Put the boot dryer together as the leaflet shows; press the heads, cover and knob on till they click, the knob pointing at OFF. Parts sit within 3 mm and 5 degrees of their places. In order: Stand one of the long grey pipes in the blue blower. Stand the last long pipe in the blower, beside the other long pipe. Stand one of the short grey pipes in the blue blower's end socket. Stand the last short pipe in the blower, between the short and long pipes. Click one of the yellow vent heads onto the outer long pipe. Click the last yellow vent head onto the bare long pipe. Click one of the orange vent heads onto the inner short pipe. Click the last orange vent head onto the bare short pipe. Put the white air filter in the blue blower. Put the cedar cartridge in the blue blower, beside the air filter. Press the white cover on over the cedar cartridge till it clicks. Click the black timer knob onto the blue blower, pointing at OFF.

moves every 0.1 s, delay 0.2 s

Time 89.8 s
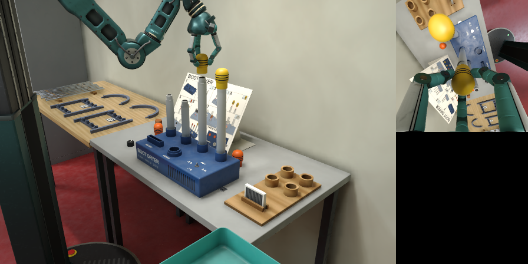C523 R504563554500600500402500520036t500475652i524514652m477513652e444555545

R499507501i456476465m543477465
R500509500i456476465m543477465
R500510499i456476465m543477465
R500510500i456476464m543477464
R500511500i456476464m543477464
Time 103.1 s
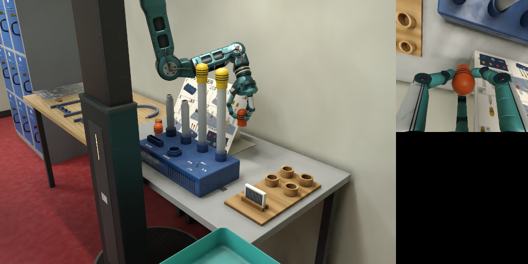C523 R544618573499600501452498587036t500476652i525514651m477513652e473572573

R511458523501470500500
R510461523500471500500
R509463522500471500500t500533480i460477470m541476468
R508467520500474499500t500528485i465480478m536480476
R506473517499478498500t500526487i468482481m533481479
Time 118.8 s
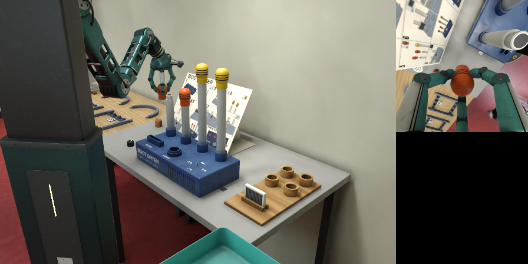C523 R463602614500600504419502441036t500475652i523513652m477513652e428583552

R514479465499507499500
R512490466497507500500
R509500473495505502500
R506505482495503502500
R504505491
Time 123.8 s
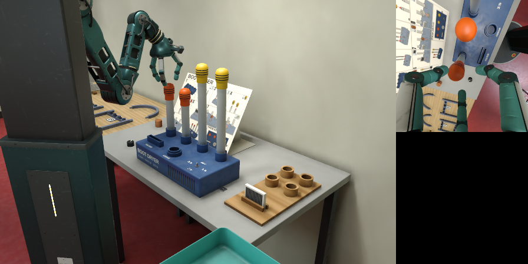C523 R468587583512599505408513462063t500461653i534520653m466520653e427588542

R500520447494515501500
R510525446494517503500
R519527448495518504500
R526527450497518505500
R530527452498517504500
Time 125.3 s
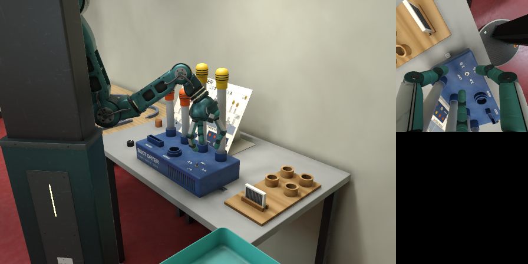C523 R510627510501600498405501532062t500461653i534520653m466520653e431593513

R550525470
R550524472500500500500
R547521475
R541517479
R531513484500499499500
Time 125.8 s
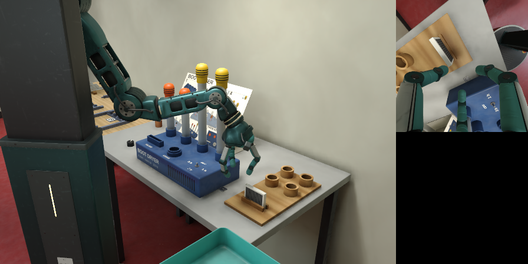C523 R535640493499600499406500533062t500461653i534520653m466520653e453584507

R522508488
R513504494
R506501499
hold
hold
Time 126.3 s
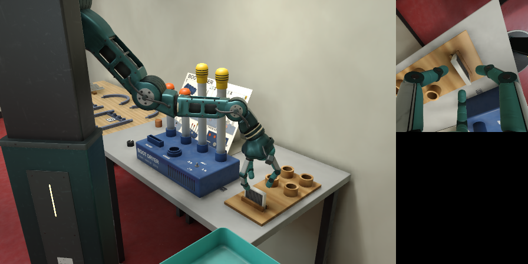C523 R545645488500600499405500532062t500461653i534520653m466520653e464576504

hold
R501506503501500500500t500503500i497499500m502499500
R503513505t500506500i495497500m505497500
R502517503
R501517501t500506500i495497500m505497500
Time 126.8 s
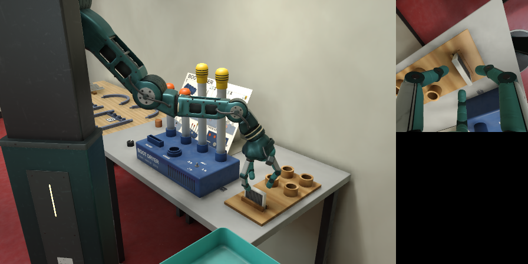C523 R546647489500600500405500532057t500464653i532518653m467519653e465575504

R500513500t500506500i495497500m505497500
R500510500t500506500i495497500m505497500
Rt500506500i495497500m505497500
R500501500t500506500i495497500m505497500
Rt500506500i495497500m505497500
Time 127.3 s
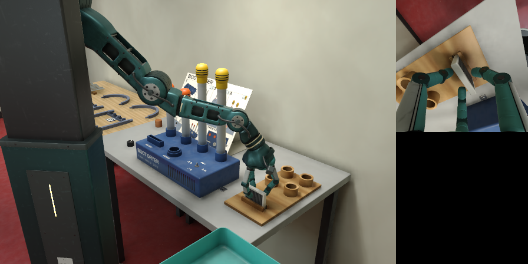C523 R546654489500600500405500532040t500473653i525514653m475514653e468572504

Rt500506500i495497500m505497500
Rt500505500i495497500m505497500
Rt500505500i495497500m505497500
Rt500505500i495497500m505497500
Rt500505500i495497500m505497500
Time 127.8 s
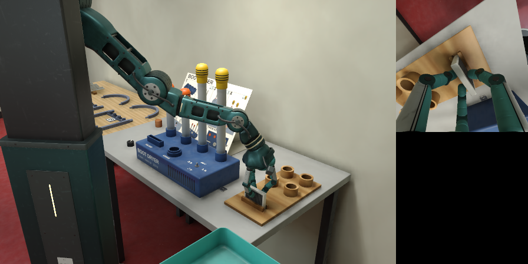C523 R546654489500600500405500532024t500481653i518510653m482511653e468572504

Rt500501500i499499500m505497500
Ri499499499m506497500
Rm506496499
Rm507496499
Rt500506497i491495496m508495495
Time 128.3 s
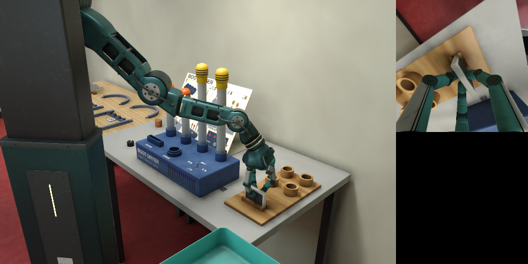C523 R546654489500600500405500532016t500484653i517510654m488507654e468573504

Rt500517491i477487486m521488485
Rt500526484i466480474m531482472
Rt500524484i463478469m532481470
Rt500520486m530483472
R500500501i463478470
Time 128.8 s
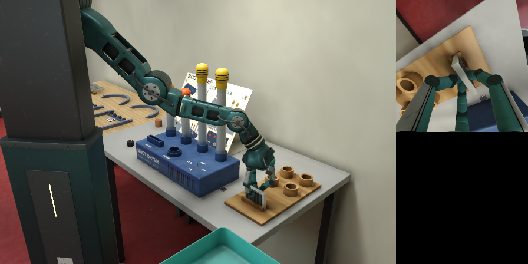C523 R546654489500600500405500532005t500494649i516509653m494503650e468573504

hold
hold
R500488500
R499476500500500499500
R494470503500503497500
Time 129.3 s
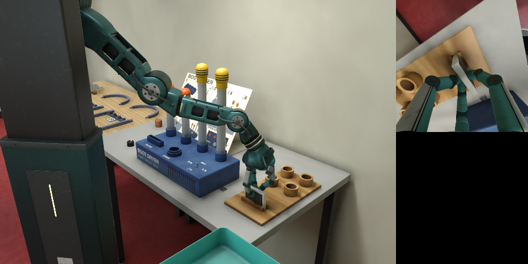C523 R546653489500600500405500532005t500494648i516509653m494503650e468573504

R485470508500506496500
R473472515500507497500
R462475521501508498500
R453478527501508498500
R449479531502506499500
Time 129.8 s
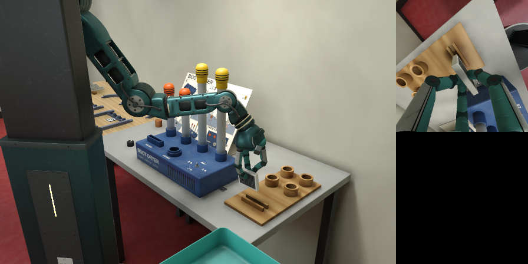C523 R536637495506600500409505542005t500494648i516510653m494503650e451585508

R448482534502505500500
R448485536502504500500
R449488539502502501500
R451490542502500502500
R453493544502498502500
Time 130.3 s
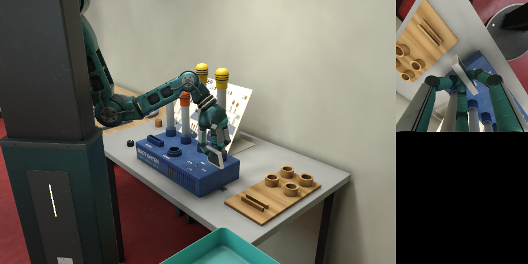C523 R508627514509600502413506549005t500494648i516510653m494503650e427594514

R455495546501497503500
R456496548500495503500
R457497549500494503500
R457499550501493502500
R458500550501492501500
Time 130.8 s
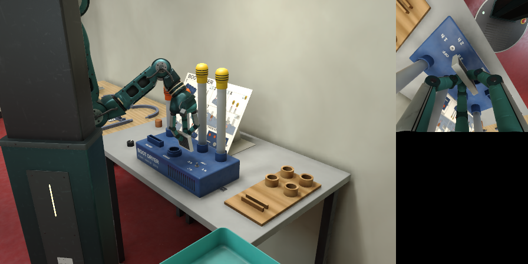C523 R484624538505600503410503544005t500494648i516510653m494503650e414595514

R458502550500492500500
R459504550500492498500
R464507546500494496500
R470509539499497495500
R479509527499500493500
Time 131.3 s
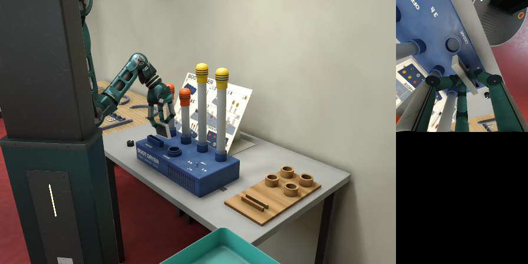C523 R464624561507600504405506532005t500494648i516510653m494503650e412595514

R488508515499502492500
R495505506500502495500
hold
hold
R502500502500501504500
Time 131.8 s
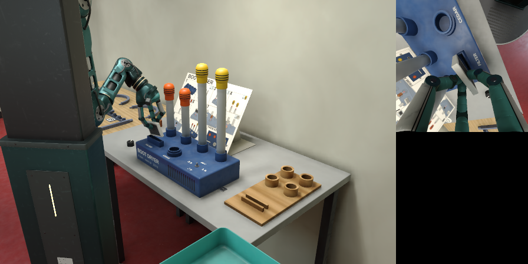C523 R457628571519598502407517533005t500494648i516510653m494503650e411595516

R502500504501502507500
R500501502501502506500
R498504499
R496504498
R496504498
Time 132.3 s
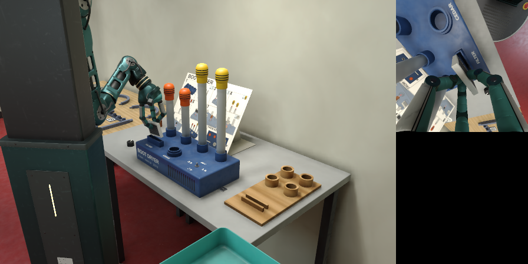C523 R457629572511599503407509535005t500494648i516510653m494503650e412595518

R496504498
R496504499
R499505502497500504500
R503507504495500509500
R506511505495500513500
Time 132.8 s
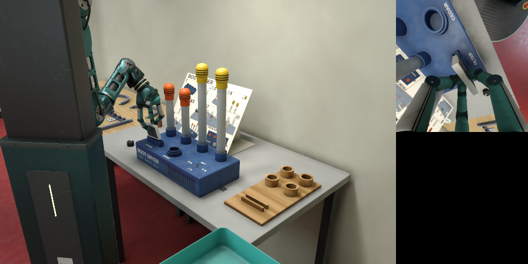C523 R456630572510599502407509535004t500494648i517510653m494503650e412595518

R506515504497500514500
R504516503499500511500
R502512501500500506500
R501509500
R500507500
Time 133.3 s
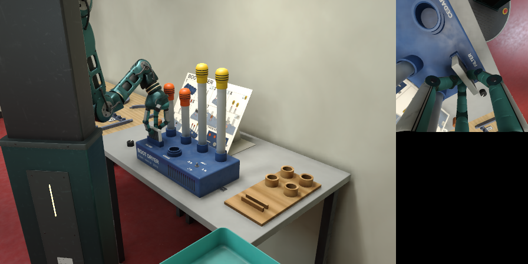C523 R458636573491600497407492535004t500495648i517510653m494503650e417594524

hold
hold
R499502501t500514490i466481474m525485478
R499501501t500497499i484491489m506496493
Rt500476504i507504498m482510501
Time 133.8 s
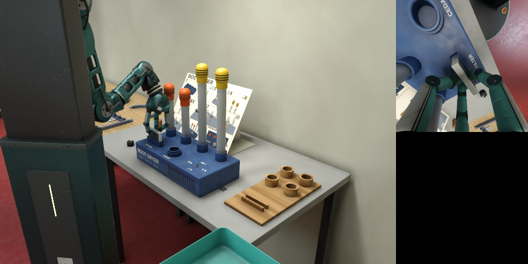C523 R458637572490599498407492535004t500494648i517510653m494503650e417594524

Rt500471505i515509500m474515503
Rt500471504i518510501m471517504
Rt500487501i512507501m484509502
Rt500496500i504502500m495503500
R501498499t500501500
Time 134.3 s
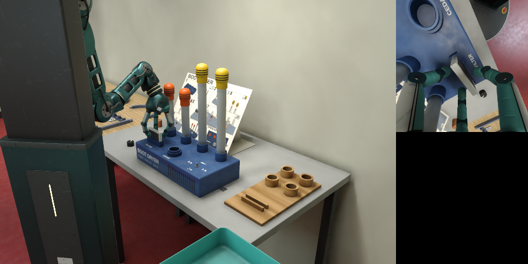C523 R458638573490599497407492535059t500461652i532519653m467519653e417594524

R501489499
R500479500501499500500
R497477501502495497500
R493481502503491494500
R483484507503485493500
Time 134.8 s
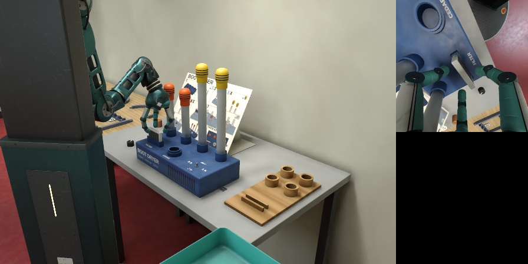C523 R458631573492600499406493532059t500462652i533519652m467519652e417594524

R473486512503480494500
R463491516503479495500
R458498519502480496500
R456510520500483499500
R456521518498488502500
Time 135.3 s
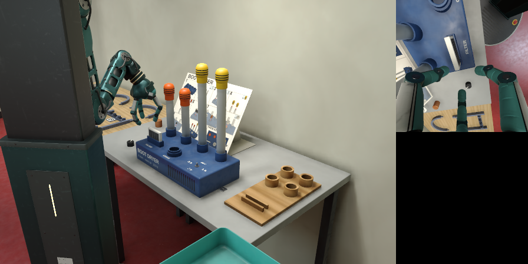C523 R443625580503600503400503499059t500462652i533519652m467519652e411595519

R461526516498492502500
R467526514499495502500
R475521510500497502500
R482515506500498501500
R491508503
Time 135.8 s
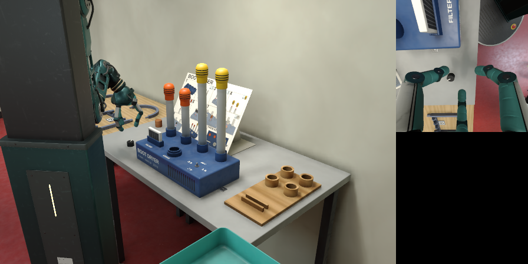C523 R423637587501600501401501484059t500462652i533519652m467519652e409595520

hold
hold
hold
hold
B501500500
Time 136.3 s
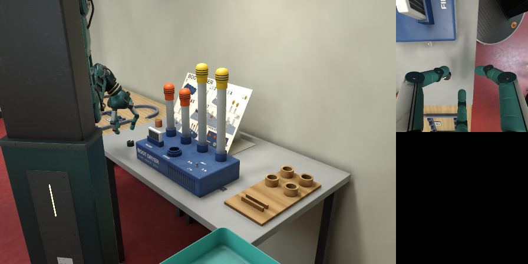C523 R421639588501600501401501483059t500462652i533519652m467519652e409595521

B507500502
B519500507
B534501517
B546502528
R499502505 B555503531
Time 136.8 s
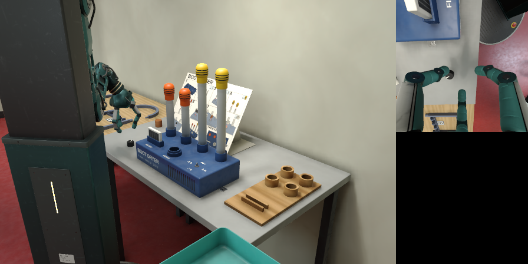C523 R423638594500600501401501484059t500462652i533519652m467519652e410595528

B560503530
B562504529
B559504527
B553504523
B543503516
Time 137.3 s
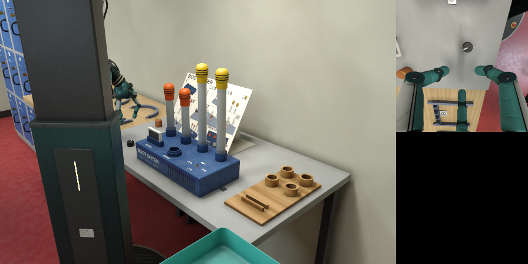C523 R416639628500600501403501475059t500462652i533519652m467519652e411595559

R501499499 B531503510
B517503505
hold
hold
R500499497
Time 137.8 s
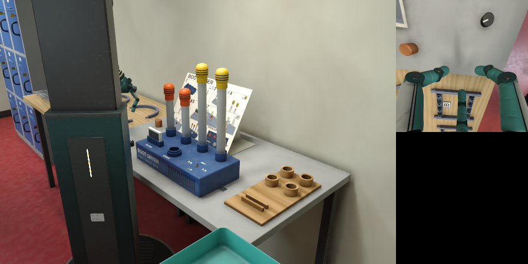C523 R413639643500600500404500471059t500462652i533519652m467519652e410595574

hold
hold
hold
hold
hold
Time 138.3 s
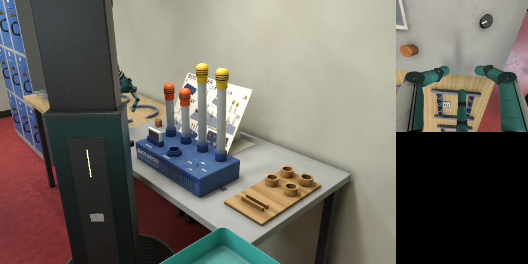C523 R413639642500600501404501472059t500462652i533519652m467519652e410595573

R510502506500498500500 B500500500
R520506514499496500500
R531510522499493500500
R539513527500490500500
R546516530501488500500
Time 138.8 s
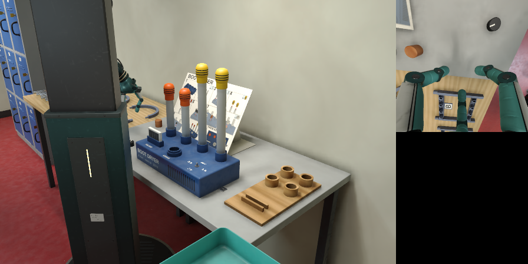C523 R421641647500600500406500466059t500462652i533519652m467519652e411595577

R549517531501487499500
R546517528501487499500
R539517524501488499500
R529515518501491499500
R519512512501494500500
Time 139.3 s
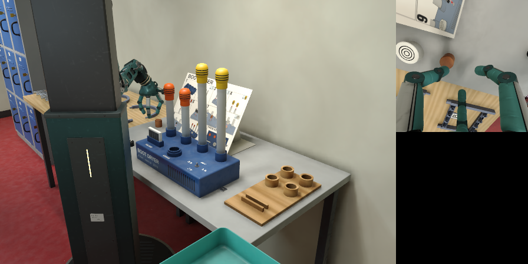C523 R445650662500600499416500446059t500462652i533519652m467519652e417592588

R509507506
R503503502
hold
hold
R499507501t500503500i498499500m502499500
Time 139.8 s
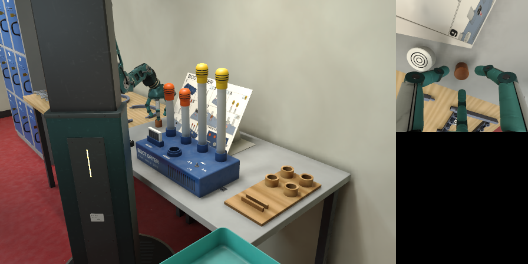C523 R450654665500600500419500441059t500462652i533519652m467519652e419591591

R500513502t500505500i496498500m504498500
R500514501t500505500i496498500m504498500
R500512500t500505500i496498500m504498500
R500507500t500505500i496498500m504498500
Rt500505500i496498500m504498500
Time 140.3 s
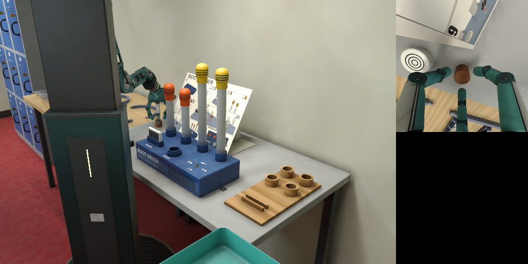C523 R450659666500600500419500441049t500468652i529517652m471517652e419591592

R500500500t500505500i496498500m504498500
Rt500505500i496498500m504498500
Rt500505500i496498500m504498500
Rt500505500i496498500m504498500
Rt500502500i496498500m504498500
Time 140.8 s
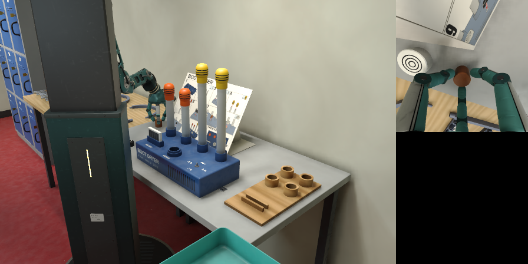C523 R450660666500600500419500441035t500476652i523513652m476514652e419591592

Ri499499500m501499500
Rt500515493i482490491m518489491
Rt500529484i466481476m534480476
R500498500t500537476i458476463m543475463
R500488499500501500500t500534479i461477468m541477467
R499478496500503499500t500528484i467481477m535480475
R496472486501506499500t500525486i470483480m532481478
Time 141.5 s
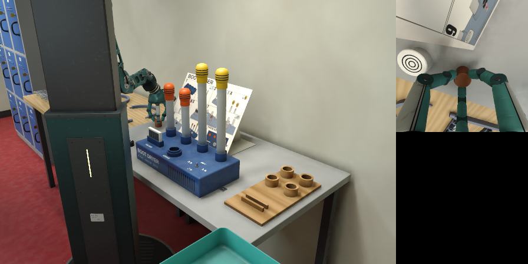C523 R450659665500600500419500442028t500480652i519511651m479512652e419591592

R493471474500509499500t500527484i468482478m534480476
R491472460499511500500
R489473450498512500500t500530481i464480473m538478471
R488475444497512501500t500533478i461478468m541476466
R488476441497512502500t500535477i460477466m542475464
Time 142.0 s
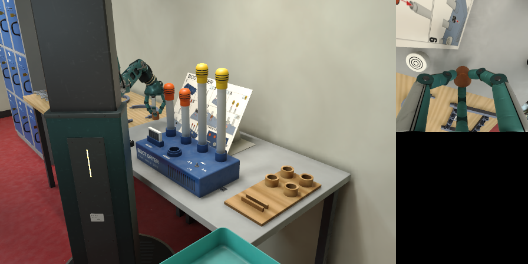C523 R447644652501600501411501454029t500480652i520511651m478512652e415594578

R489478440496512503500t500534477
R491480439494512504500
R493481438493513504500
R495482437493514505500
R498483437492516506500
